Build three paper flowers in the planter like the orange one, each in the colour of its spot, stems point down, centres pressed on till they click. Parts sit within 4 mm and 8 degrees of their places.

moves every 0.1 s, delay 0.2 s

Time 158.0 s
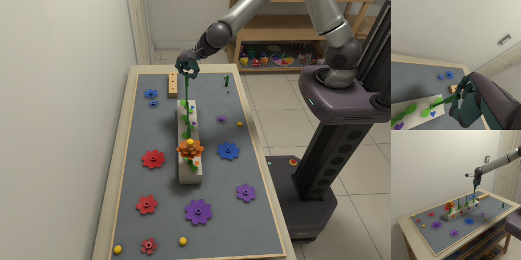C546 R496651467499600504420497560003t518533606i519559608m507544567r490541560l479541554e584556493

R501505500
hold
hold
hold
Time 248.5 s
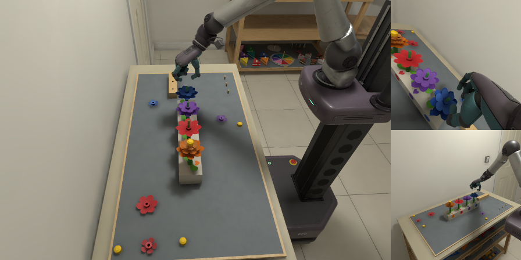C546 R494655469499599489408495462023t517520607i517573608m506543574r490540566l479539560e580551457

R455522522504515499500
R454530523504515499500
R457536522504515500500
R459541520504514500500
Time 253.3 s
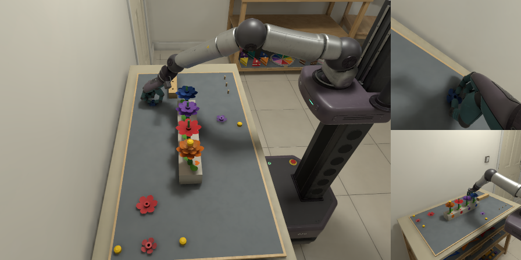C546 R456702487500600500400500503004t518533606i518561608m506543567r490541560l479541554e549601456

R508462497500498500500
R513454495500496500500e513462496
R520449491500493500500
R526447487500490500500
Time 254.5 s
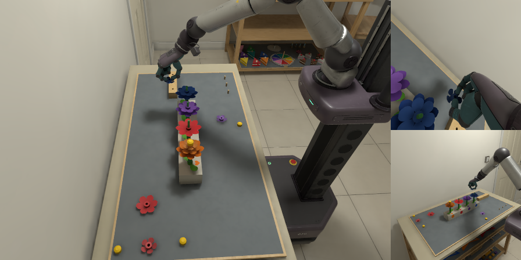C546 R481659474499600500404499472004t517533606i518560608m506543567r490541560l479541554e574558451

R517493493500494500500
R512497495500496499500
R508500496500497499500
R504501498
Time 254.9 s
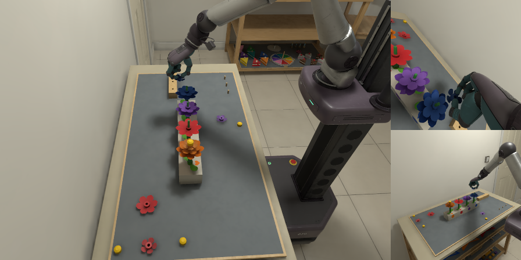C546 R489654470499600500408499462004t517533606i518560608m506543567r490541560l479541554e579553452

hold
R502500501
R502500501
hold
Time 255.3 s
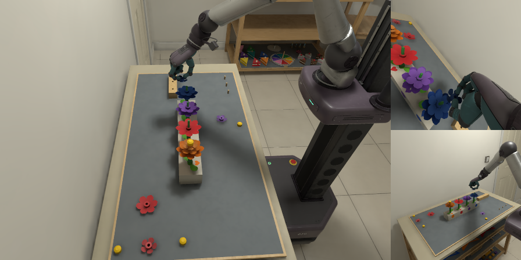C546 R490655469500600500408500460004t517533606i518560608m506543567r490541560l479541554e579553452

hold
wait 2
R504502499500495500500
R507504498500491500500
R509506497500488500500e497501512
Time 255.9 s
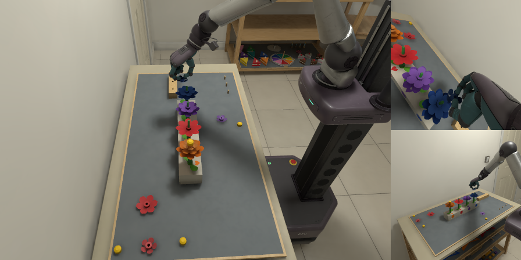C546 R491655469500600500408500460004t517533606i518560608m506543567r490541560l479541554e579553452

R509507497500488500500e497501512
R509506497500488500500e497502510
R508506498499490500500e496502506
R506504498499493500500
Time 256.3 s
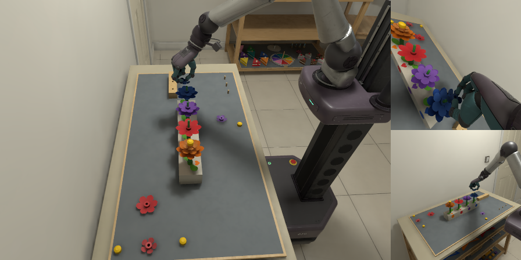C546 R493657468500600500414500449004t517533606i518560608m506543567r490541560l479541554e579553455

R503503499
R502502500
hold
hold
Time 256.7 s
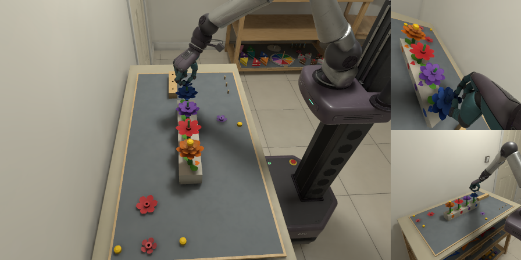C546 R495659467500600499420500440004t517533606i518560608m506543567r490541560l479541554e578553456

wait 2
R501501501
R501503501
R501505501
R501506500
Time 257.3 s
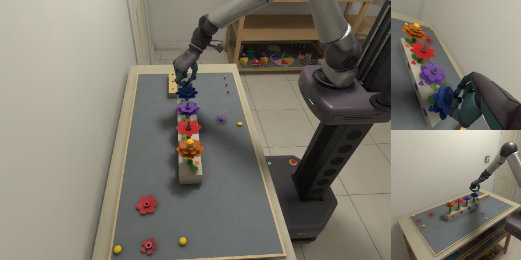C546 R495660467500600499420500440004t517533606i518560608m506543567r490541560l479541554e577554457

R501506500
R501506500
R501506501
R501506501
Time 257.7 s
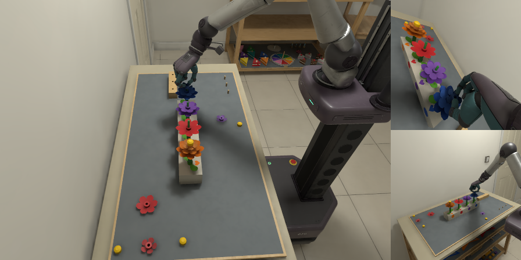C546 R495662467500600499420500440004t517533606i518560608m506543567r490541560l479541554e576554457

R501506501
R501506500
R501504500
hold
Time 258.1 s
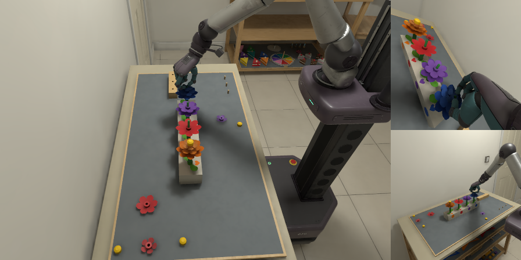C546 R495664467500600499420500440004t517533606i518560608m506543567r490541560l479541554e575555457

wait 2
Rt500501500i500498500
Rt499500500i500499500
Rt500498500i500502500
Rt500497500i500504500
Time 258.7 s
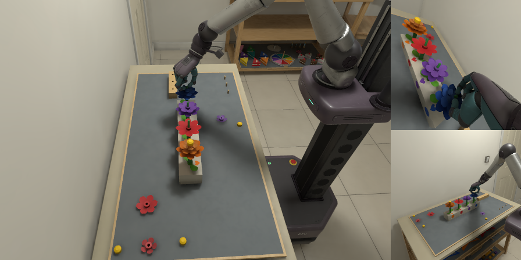C546 R495665467500600499420500440004t517533606i518560608m506543567r490541560l479541554e575556457

Rm500500501r500500501l500500501
Rm500500504r500500502l500499502
Rm500500506l500498503
Rm500500505r500500502l501498503
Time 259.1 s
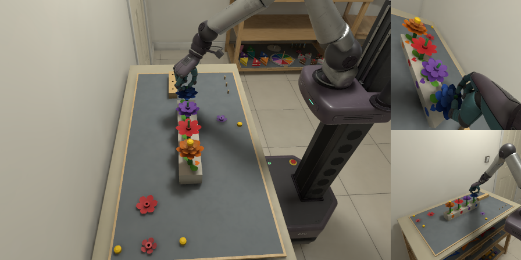C546 R495665467500600499420500440008t517530606i518563608m506543567r490541560l479541554e575556457

R501497500m500500504r500500502l501499503
R501493500r500500502
R501486500r500500502
R502478500r500500502l500500501
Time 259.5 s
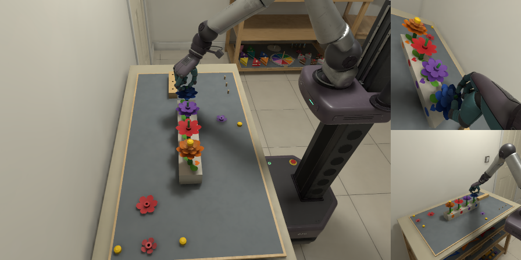C546 R495665467500600499420500440009t517530606i518564608m506543573r490541563l479539558e575556457

R507474500500501500500l500500501
R515476499500502501500r500500502
R526487497500504500500
R536500496501506500500
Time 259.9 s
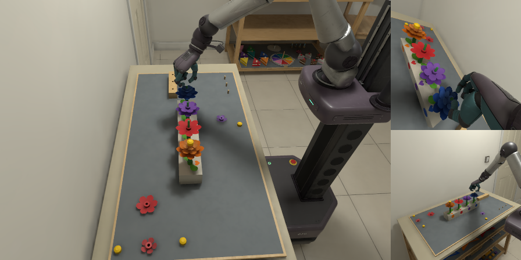C546 R495658467500600499420500441009t517530606i518564608m506543574r490541565l479539559e578553456

R544515496501508500500
R549526495500509500500
R550536495500509500500
R548541495500508500500
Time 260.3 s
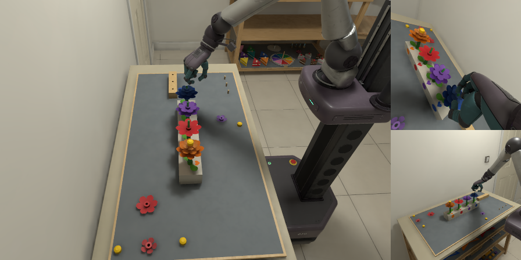C546 R507657465499600500416500446009t517530606i518564608m506543574r490541566l479539559e587546455

R544546495500507500500
R539550496500507499500
R531551497501505500500
R522549499501504500500
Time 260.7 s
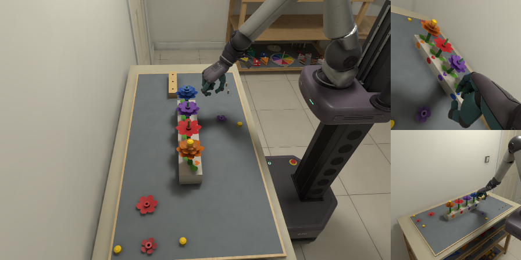C546 R524671463499600500410499455009t517530606i518564608m506543574r490541566l479539559e589545457

R513543500
R506536501
R502526501
R500516500
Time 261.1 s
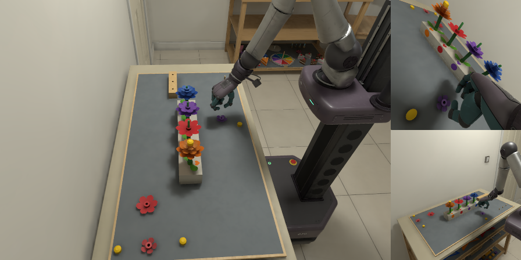C546 R533691462500600501408500461009t517530606i518564608m506543574r490541566l479539559e573558455

R500508500
R501503500
hold
hold
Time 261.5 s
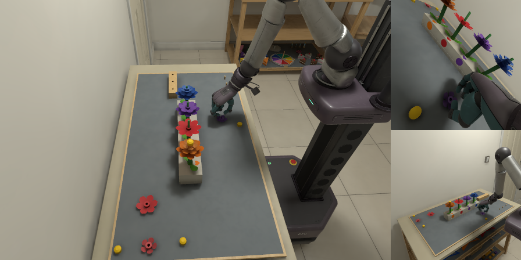C546 R533697463500600501408500461009t517530606i518564608m506543574r490541566l479539559e569562454

hold
R501504500
R502509500499500500500
R502512500
R502512501
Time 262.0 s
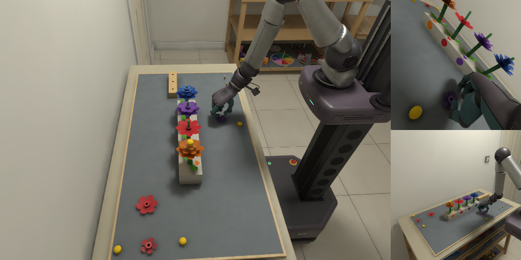C546 R533698463500600501408500461009t517530606i518564608m506543574r490541566l479539559e569562454

R501508500
R501505500
R501502500
hold
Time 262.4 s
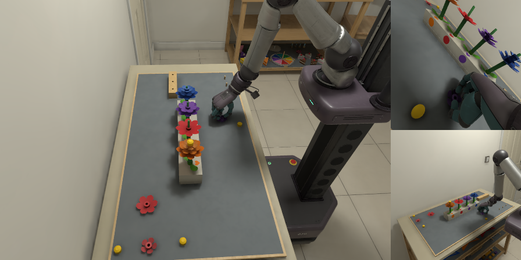C546 R534702462500600500408500461009t517530606i518564608m506543574r490541566l479539559e565566454

hold
hold
Rt500505500i500495500
hold
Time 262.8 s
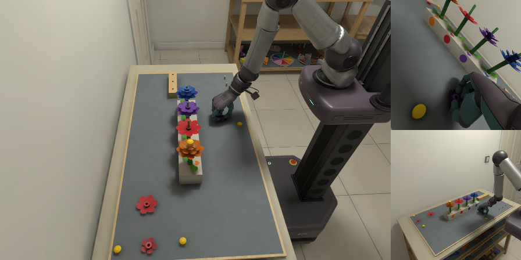C546 R534703462500600500408500461009t517530606i518564608m506543574r490541566l479539559e565567454

Ri500495500
Rt500499500i500498499
Rt501501498i501496497m500500498r500500498l500501499
Rm500500497r500500497l500500497
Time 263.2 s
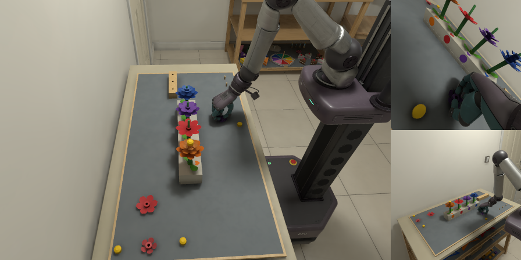C546 R534702462500600500408500461005t517532607i518561609m506543574r490541566l479539559e565567454

Rt501503498m500500497
Rt500503499m500500497r500500497l501500497
R501499501i500497499m500500497r500500497
R501498501m500500497l500501498
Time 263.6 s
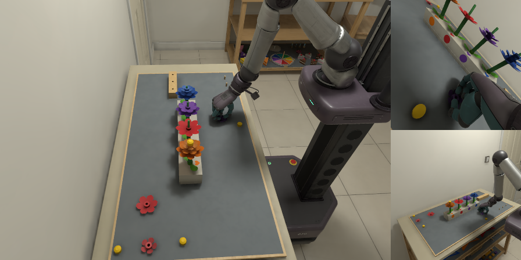C546 R534703462500600500408500461005t518532606i518561608m506543571r490541563l479539557e565567454

R501496501r499501498
R501494500i501496499m500501498r499501498l500501499
R500489500
R500481500e515483499
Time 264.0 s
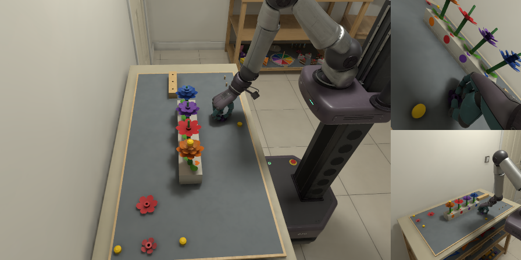C546 R534701462500600500408500461005t518532606i518561608m506543567r490541560l479540554e566566454

R498470500e524474501
R496460498e534466503
R491453496e541462506
R485448493500501499500e545463507
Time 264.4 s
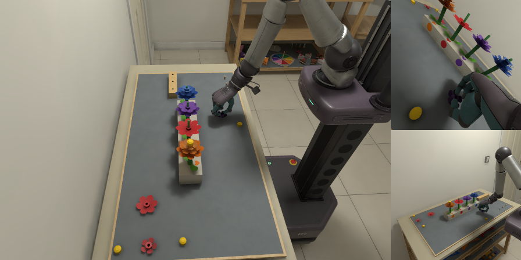C546 R533694462500600500408500461005t518532607i518560608m506544567r490541560l479540554e570561454

R478447491
R471449489
R466453486
R461457483500501500500
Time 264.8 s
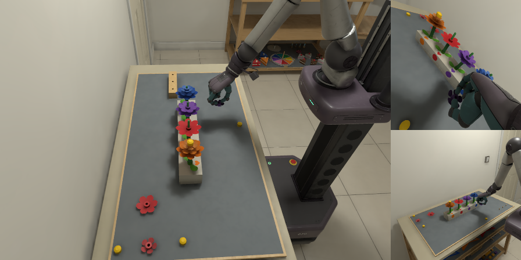C546 R527676459500600500408500461005t518532607i518560608m506544567r490541560l479540554e586547457

R458462481
R455467480
R455474480500501500500
R458480481
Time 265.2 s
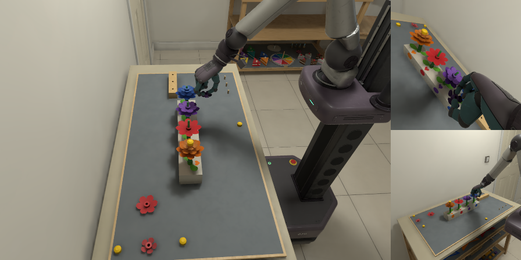C546 R512661453500600500408500462005t518532607i518560608m506544567r490541560l479540554e593543455

R464487484
R472492488
R480497492499501501500
R487500495
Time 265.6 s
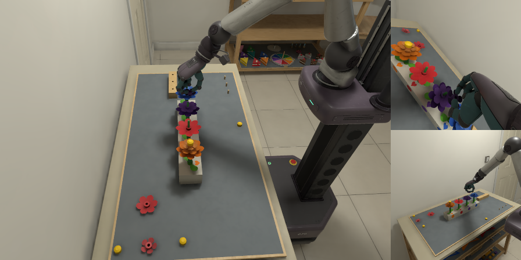C546 R496654446501600500407501463005t518532607i518560608m506544567r490541560l479540554e588547446

R492501497500501500500
R496502499
R498502499
R500501500
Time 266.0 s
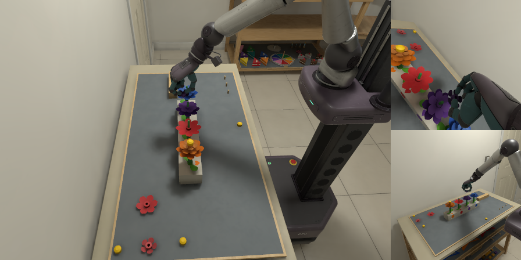C546 R492654444501600500407501464005t518532607i518560608m506544567r490541560l479540554e585550444

hold
hold
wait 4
R506503499500499502500
R511507498500498503500
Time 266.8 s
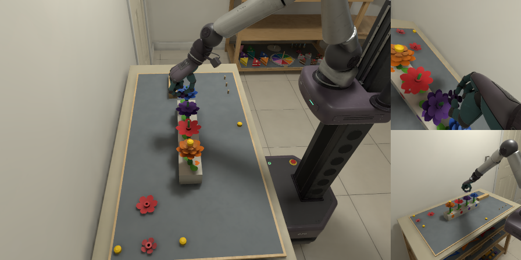C546 R492655444501600500407501464005t518532607i518560608m506544567r490541560l479540554e585550444

R514509497500498503500
R514508497500498503500
R510507497
R507505499
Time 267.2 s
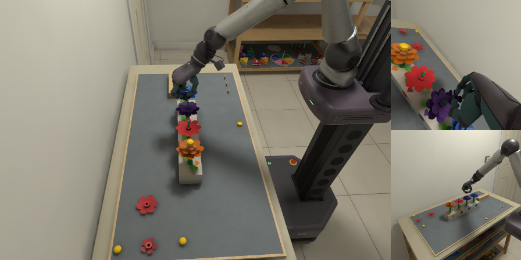C546 R495657443498600500408498462005t518532607i518560608m506544567r490541560l479540554e586548447

hold
hold
hold
Rt499503498
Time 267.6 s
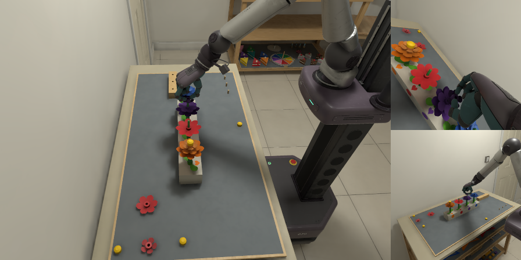C546 R497659442496600500408497461005t518532607i518560608m506544567r490541560l479540554e586548448

R501501500
R500502500
R500504500
R501505501
